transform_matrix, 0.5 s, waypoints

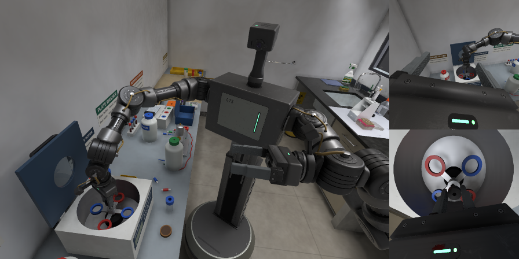R 650 -305 191, 0 -1 -100, -2 -100 1, 31. L 548 158 644, 41 -91 -7, -87 -37 -32, 110. Base. Camera 890 264 940, -69 -46 -56, -59 80 7
right matrix: 1.000 -0.017 0.000 0.650 -0.017 -1.000 -0.007 -0.305 0.001 0.007 -1.000 0.191; gripper: 0.031
left matrix: -0.268 -0.870 0.414 0.548 -0.194 -0.372 -0.908 0.158 0.944 -0.324 -0.069 0.644; gripper: 0.110
base: 0.000 0.000 0.000

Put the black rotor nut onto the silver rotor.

right matrix: 1.000 -0.023 0.000 0.645 -0.023 -1.000 -0.006 -0.303 0.000 0.006 -1.000 0.168; gripper: 0.001
left matrix: -0.268 -0.870 0.413 0.548 -0.194 -0.372 -0.908 0.158 0.944 -0.324 -0.069 0.644
